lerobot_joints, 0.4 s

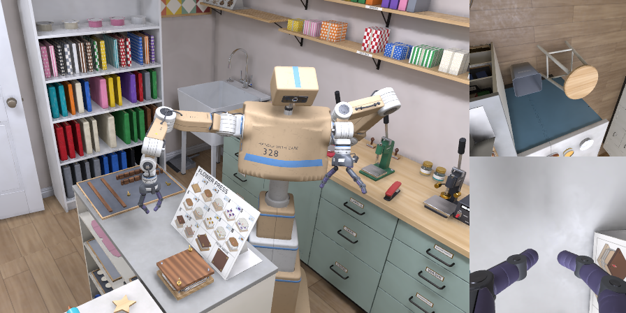R joints 125 68 -137 81 -78 14 -26, 345 -565 976, 0 0 -100, -59 81 0, 19, tips 0 -18 147, 0 18 147. L joints 148 22 -116 113 -71 22 37, 419 205 1193, 42 7 -91, 68 63 36, 126, tips 0 101 127, 0 -100 130. Torso joints 547. Base. Camera 1751 -153 2031, -88 -4 -48, -7 100 5
{"right_j1.pos": 125.2, "right_j2.pos": 67.9, "right_j3.pos": -136.7, "right_j4.pos": 81.2, "right_j5.pos": -77.5, "right_j6.pos": 14.4, "right_j7.pos": -26.5, "right_grip.pos": 15, "right_thumb_x.pos": 0.0, "right_thumb_y.pos": -18.1, "right_thumb_z.pos": 146.6, "right_index_x.pos": 0.0, "right_index_y.pos": 17.9, "right_index_z.pos": 146.7, "left_j1.pos": 147.7, "left_j2.pos": 21.7, "left_j3.pos": -115.6, "left_j4.pos": 113.3, "left_j5.pos": -71.0, "left_j6.pos": 22.2, "left_j7.pos": 37.2, "left_grip.pos": 100, "left_thumb_x.pos": 0.0, "left_thumb_y.pos": 101.1, "left_thumb_z.pos": 127.0, "left_index_x.pos": 0.0, "left_index_y.pos": -99.9, "left_index_z.pos": 130.2, "t1.pos": 546.7, "forward.pos": 0.0, "left.pos": 0.0, "turn_left.pos": 0.0}

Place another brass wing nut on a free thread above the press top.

{"right_j1.pos": 124.9, "right_j2.pos": 67.5, "right_j3.pos": -136.6, "right_j4.pos": 81.0, "right_j5.pos": -77.4, "right_j6.pos": 14.6, "right_j7.pos": -26.3, "right_grip.pos": 15, "right_thumb_x.pos": 0.0, "right_thumb_y.pos": -18.2, "right_thumb_z.pos": 146.5, "right_index_x.pos": 0.0, "right_index_y.pos": 17.5, "right_index_z.pos": 146.6, "left_j1.pos": 147.5, "left_j2.pos": 21.7, "left_j3.pos": -115.8, "left_j4.pos": 113.1, "left_j5.pos": -70.9, "left_j6.pos": 22.1, "left_j7.pos": 36.9, "left_grip.pos": 100, "left_thumb_x.pos": 0.0, "left_thumb_y.pos": 100.6, "left_thumb_z.pos": 126.4, "left_index_x.pos": 0.0, "left_index_y.pos": -101.9, "left_index_z.pos": 128.8, "t1.pos": 546.6, "forward.pos": -69.4, "left.pos": -63.6, "turn_left.pos": -3.3}
